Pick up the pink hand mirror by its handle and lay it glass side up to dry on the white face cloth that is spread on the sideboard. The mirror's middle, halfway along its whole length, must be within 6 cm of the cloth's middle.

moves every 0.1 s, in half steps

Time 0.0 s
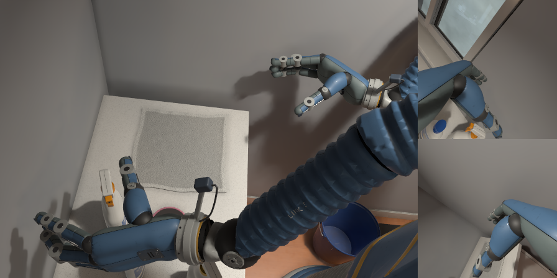C557 R577720442406521472473504596154t526483696i537667699m507668700r478668694e685613446 L457685333441533574574487565154t526517696i537333699m507332700r478331694e589580318

R504496499 L504496499
Li499500500m500503500
Li496500500m500531498r500517502
Li493500499m501570477r500566490
Li491500499m503587440r502594454
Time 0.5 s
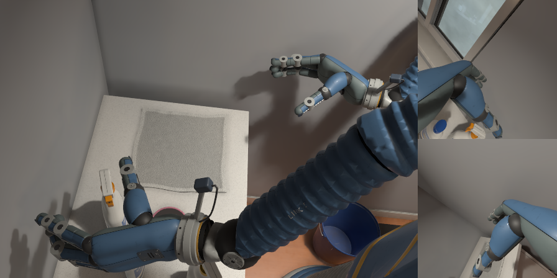C557 R577720441406521472473504596154t526483696i537667699m507668700r478668694e685613446 L457685333441533574574487565142t526517696i533334698m507366696r478355695e589580318

Lm503564432r504581417
Lm503528450r504539425
hold
Lm500502490r500500488
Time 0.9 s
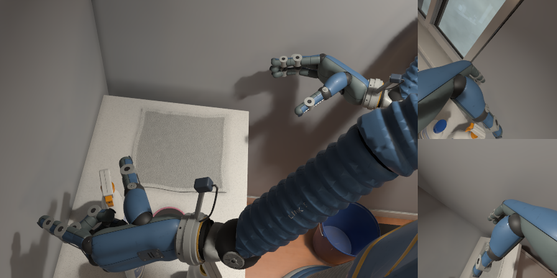C557 R577720441406521472473504596154t526483696i537667699m507668700r478668694e685613446 L457684333441533574574487565110t527518696i527333697m511430627r482436610e589580318

Lm500500493r500500497
hold
hold
L524504515t500498501i500507502
